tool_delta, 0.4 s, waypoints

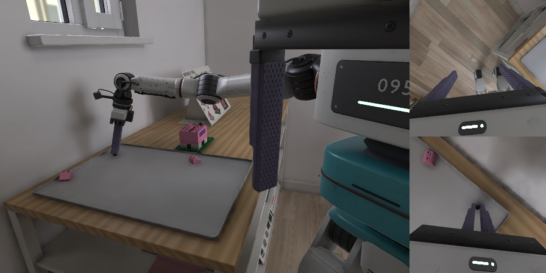R -350 359 884, -27 96 -4, -16 0 99, 14. L 88 123 159, 0 100 0, -48 0 88, 128. Base. Camera 386, -1 34 94, 100 3 0

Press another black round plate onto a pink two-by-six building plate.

R502500495500500500506 L500500500 B500500500
